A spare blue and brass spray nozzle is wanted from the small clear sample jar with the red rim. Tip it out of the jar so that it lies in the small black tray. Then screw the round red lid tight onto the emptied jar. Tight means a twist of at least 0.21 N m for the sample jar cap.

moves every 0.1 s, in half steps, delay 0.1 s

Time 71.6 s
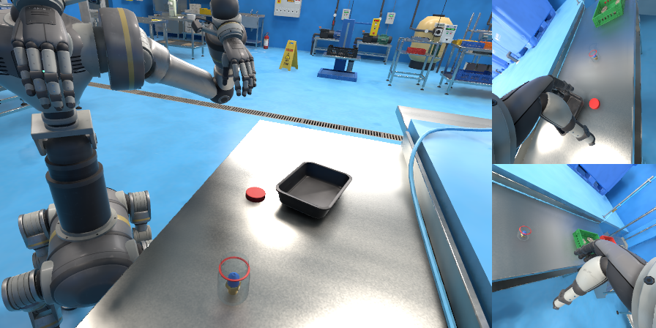C529 R433537357500600500545500410081t513490603i518589604m503590605r489590602l476588586e355498336 L493552437500600500456500590081t513510603i518411604m503410605r489410602l476412586e480572503

hold
L502502493497500503500e497496505
L506508479495498507500e495488512
L512516461490494513500e496488511
L518524440486492520500e503494503
L521530427481492524500e506496495
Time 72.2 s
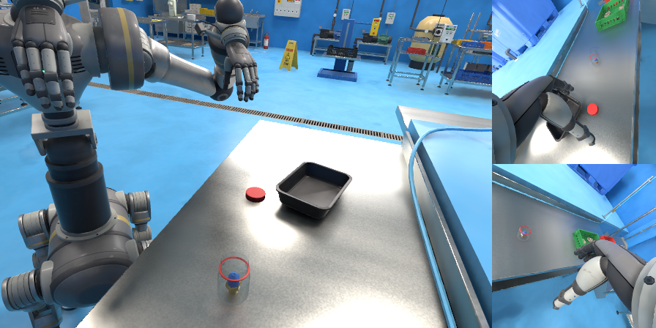C529 R433537357500600500544500410081t513490603i518589604m503590605r489590602l476588586e355498336 L496556426488599491452502587081t513510603i518411604m503410605r489410602l476412586e480570504

L523532420480490525500e511502485
L525532418478490527500e515508477
L525532415478490527500
L525534415478490527500
L524534417476490528500
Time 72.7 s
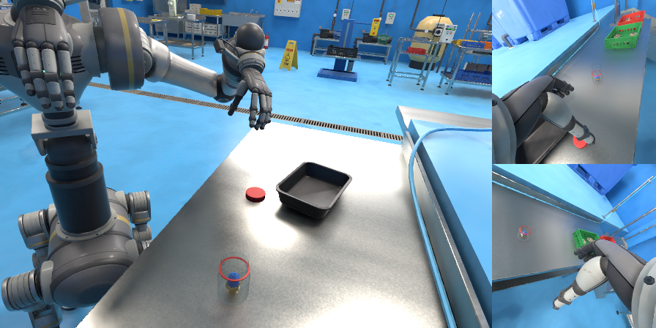C529 R433537357500600500545500410081t513490603i518589604m503590605r489590602l476588586e355498336 L502565402465589470443505582081t513510603i518411604m503410605r489410602l476412586e484570499

L524534417476488528500
L522534415479488528500
L524534414479490528500
L524534414476490528500
L522536415476490528500
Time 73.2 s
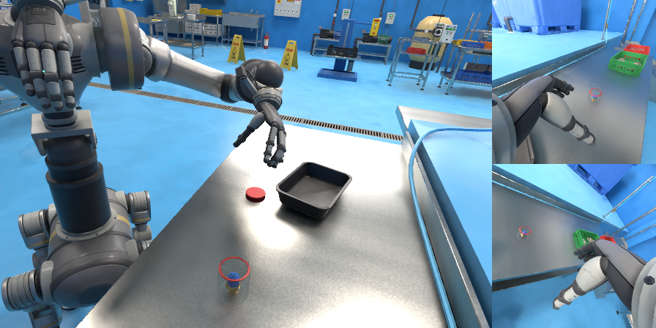C529 R433537357500600500544500410081t513490603i518589604m503590605r489590602l476588586e355498336 L507573381449570451435505575081t513510603i518411604m503410605r489410602l476412586e491568491

L524536417478488527500
L524534417478488527500
L524534417478490527500
L518542422481490524500
L507552431484492521500
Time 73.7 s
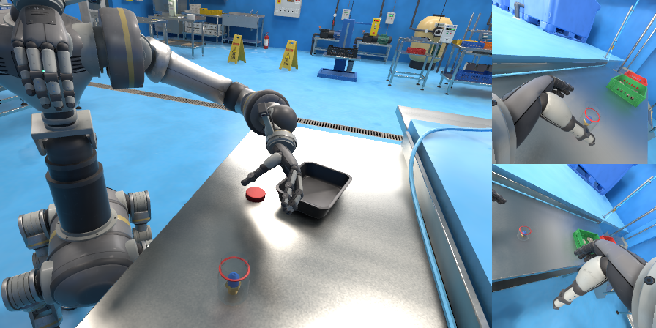C529 R433537357500600500545500410081t513490603i518589604m503590605r489590602l476588586e355498336 L513583358440545434427501568081t513510603i518411604m503410605r489410602l476412586e495575476

L494560447489496512500
L487568464494498505500
L486562478
L490544488
L495524494
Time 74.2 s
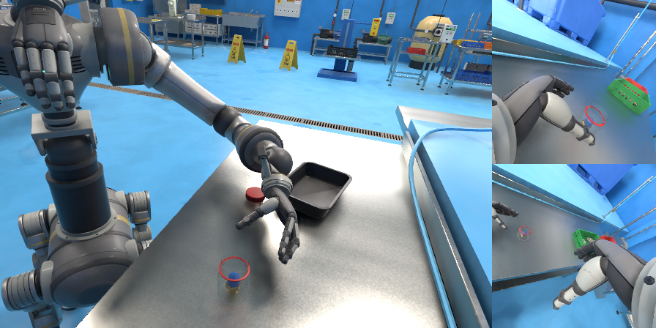C529 R433537357500600500545500410081t513490603i518589604m503590605r489590602l476588586e355498336 L511598348438537431425500567081t513510603i518411604m503410605r489410602l476412586e489588466

hold
hold
hold
hold
L489506491t500498501i500502501m500502500r500502500l500501501
L480514480t500496501i500505501m500505500r500505500l500503502
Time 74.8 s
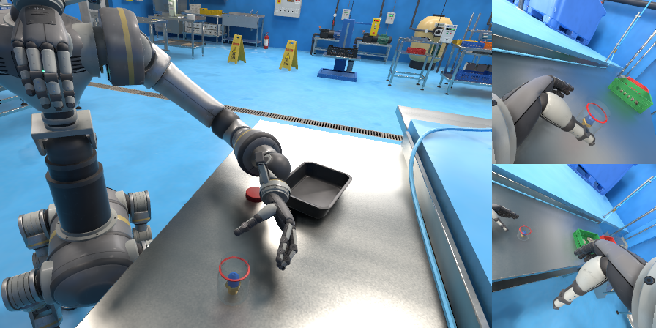C529 R433537357500600500544500410081t513490603i518589604m503590605r489590602l476588586e355498336 L510600348438537431425500566081t513510603i518411604m503411605r489410602l476412586e488589465

L468524469t500496501m500505500r500505500
L463528463t500495500i500505500m500505500r500505500l500503502
L465524462t500494500i500505500m500505500r500505500l500504502
L470520468t500495500i500505500m500505500r500505500
L478514477t500494500i500505500m500505500r500505500l500503501
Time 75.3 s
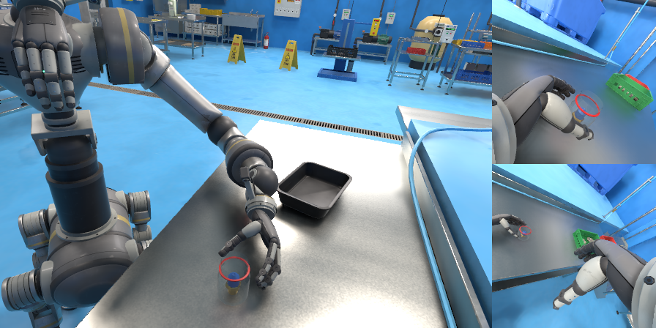C529 R433537357500600500545500410081t513490603i518589604m503590605r489590602l476588586e355498336 L502606339438537431425500567070t513502604i518420605m503418605r490418602l477417589e485594458

L488508486t500494500i500505500m500505500r500505500l500503501
L495502494t500494500i500505500m500505500r500505500l500501501
L499500498t500494500i500505500m500505500r500505500l500503502
Lt500495500i500505500m500505500r500505500l500506502
Lt500495500i500505500m500505500r500505500l500505502
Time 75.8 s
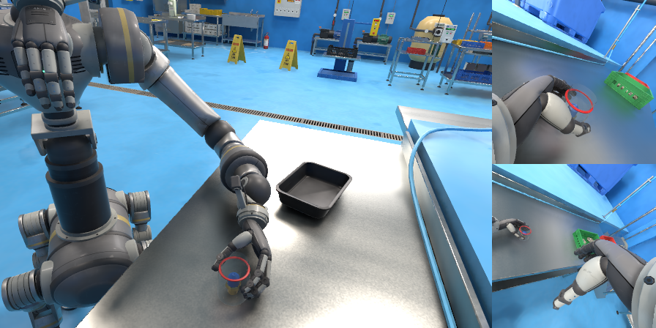C529 R433537357500600500545500410081t513490603i518589604m503590605r489590602l476588586e355498336 L499607336438537431425500567054t513494604i518428605m504426605r490426602l477421590e485595456

Lt500495500i500505500m500505500r500505500l500503501
Lt500501500i500505500m500499500r500505500l500503500
Lt500493500i500502500m500501500r500501500l500506500
Lt501481498i500507499m500504499r500501500l500505499
Lt502470495i500512499m500508499r500503500
